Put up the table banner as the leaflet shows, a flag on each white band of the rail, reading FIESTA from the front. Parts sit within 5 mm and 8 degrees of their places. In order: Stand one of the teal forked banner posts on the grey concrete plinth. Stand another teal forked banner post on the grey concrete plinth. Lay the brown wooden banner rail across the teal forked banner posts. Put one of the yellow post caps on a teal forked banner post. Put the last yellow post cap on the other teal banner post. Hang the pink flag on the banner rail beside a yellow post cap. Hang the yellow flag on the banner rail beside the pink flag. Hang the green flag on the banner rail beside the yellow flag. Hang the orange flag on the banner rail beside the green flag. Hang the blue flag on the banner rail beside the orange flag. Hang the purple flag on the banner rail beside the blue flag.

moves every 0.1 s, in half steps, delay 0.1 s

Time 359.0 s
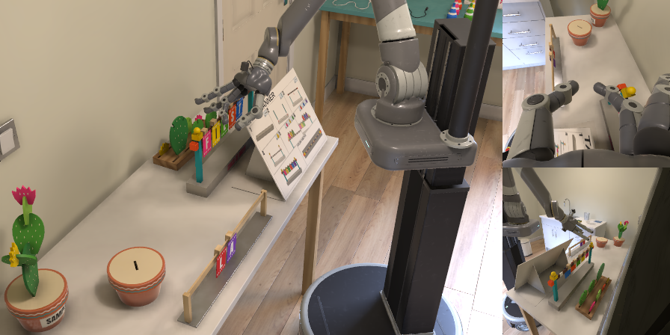C533 R489720647453562437420500559026t500474676i530623659m500524678r470623659e586601690

R502522381495494506500e463522522
R502526381496492502500e451530523
R501530383498492500500e439534519
R501534385502490500500e428538512
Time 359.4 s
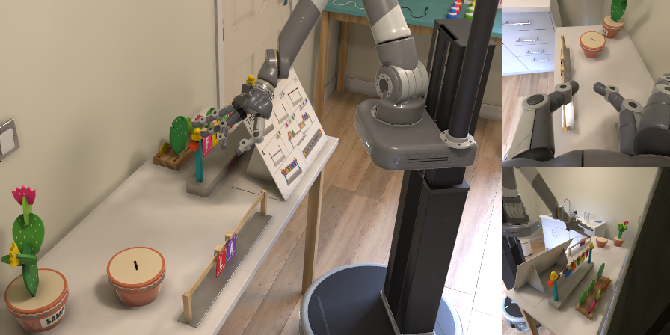C533 R490725621455558432417500555026t500474676i530623659m500524678r470623659e577606694

R503538386504488498500
R503544390504486496500
R500552397506486497500e412538460
R498558411506488497500e416534444
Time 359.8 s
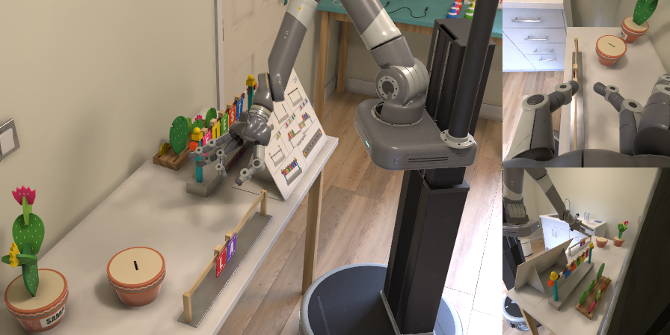C533 R490736593464561430411500546026t500474676i530623659m500524678r470623659e555617690

R498564427506492499500e424528429
R497566437506494499500
R495566455
R493560473
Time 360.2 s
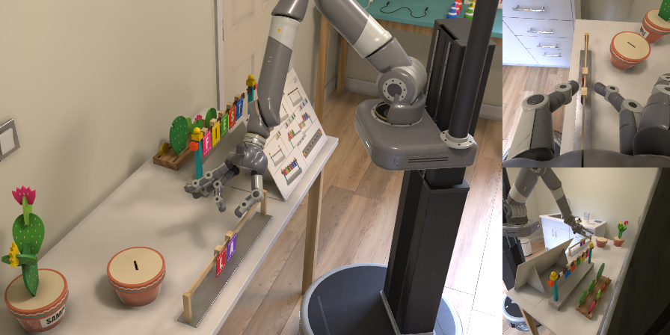C533 R489750579469564430409500541026t500474676i530623659m500524678r470623659e539624676

R495538487
R500516496
hold
hold
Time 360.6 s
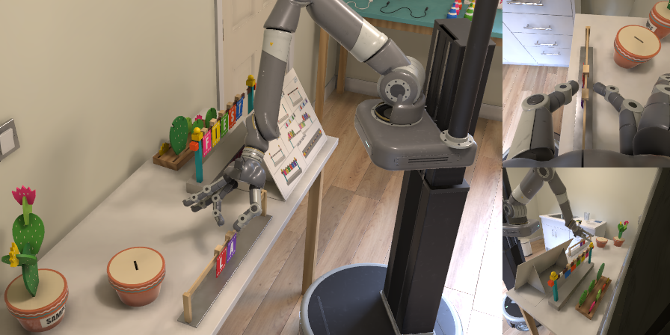C533 R489755577469564430409500541026t500474676i530623659m500524678r470623659e536627672

hold
R500524500e484518498
R502546500e471534493
R500550502
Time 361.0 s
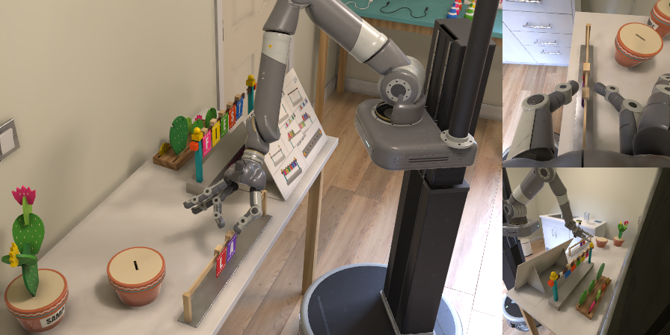C533 R489759577469564430409500541026t500474676i530623659m500524678r470623659e534628671

R502540500
R502522500
hold
hold
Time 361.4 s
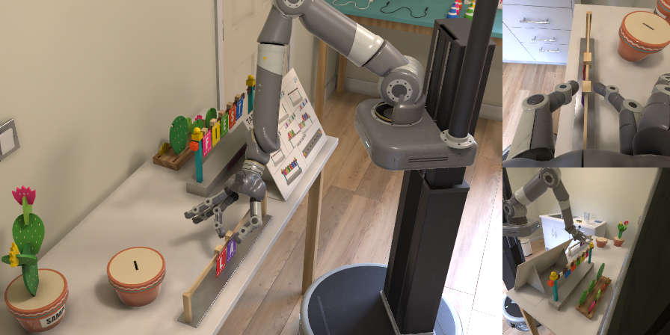C533 R489766578468564430409500541026t500474676i530623659m500524678r470623659e529635669

Rt500504500i500502498m500496500r500502498
hold
Rt500505498i500501499m500492497r500501499
Rt500503500i500502498m500497500r500503497
Rt500504501m500497501r500503497
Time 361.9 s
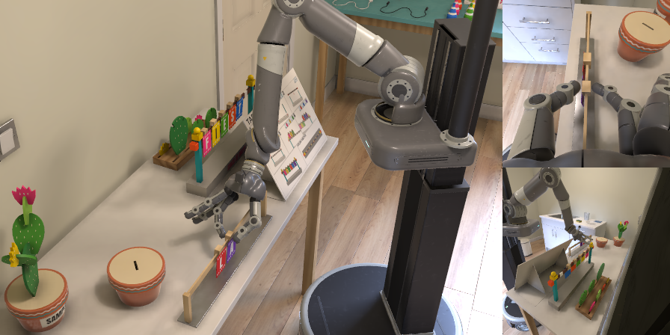C533 R489766578468564430409500541018t500478675i530622659m500519677r470622660e529635669

Rt500503501
Rt500504500m500496500
Rt500505498i500502498m500491496r500502498
Rt500512495i500499501m500480491r500499501
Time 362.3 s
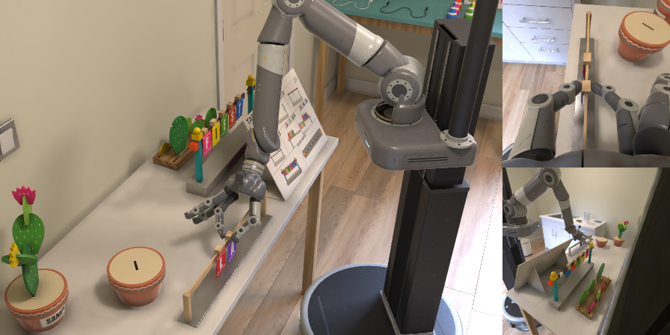C533 R489766578468564430409500541013t500481676i530621660m500517679r470621660e529635669

Rt500517492i500495504m500473487r500495504
Ri500492506m500475488r500493506
Rt500517492i500492506m500473487r500492506
Rt500518492i500492506m500472486r500493505
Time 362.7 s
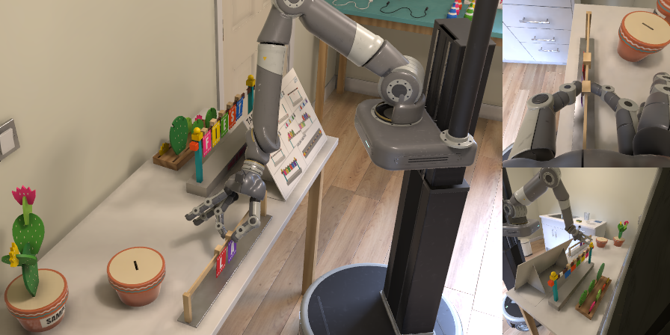C533 R489766578468564430409500541010t500482675i530616664m500515677r470616664e529635669

Ri500492505m500471486
Ri500495503r500499501
R502496500
R504478500i500496502
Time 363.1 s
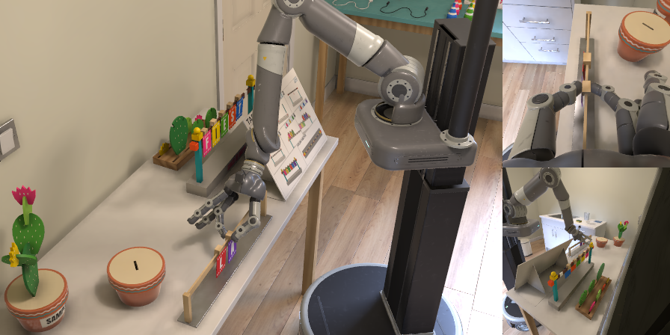C533 R489766578468564430409500541009t500483675i530606671m500515677r470607671e529635669

R508456499
R524444503496498502500i500495503e534464522
R535440512489498505500i500495502m500472486e538466537
R536428534487500505500e556460559
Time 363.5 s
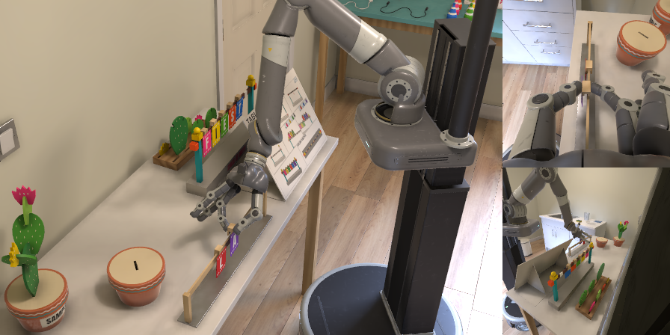C533 R492758578468563429409500541009t500483675i530602673m500515677r470608670e534628671

R532414554485500504500e574454575
R524410569485498504500i500496502e590442557
R517412578487498505500e600438538
R512416584e604440526
